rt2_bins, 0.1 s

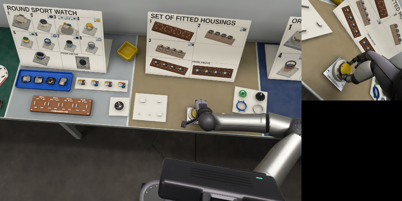R 443 -90 43, 0 0 -100, 100 -6 0, 21, tips 13 16 104, 13 63 105, 5 37 62, -8 34 55. Base. Camera 65 110 1165, 36 0 -93, -3 -100 -1

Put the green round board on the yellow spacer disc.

0 129 127 131 128 128 128 182 128 127 128 128 130 128 128 128 128 128 128 128 128 128 128
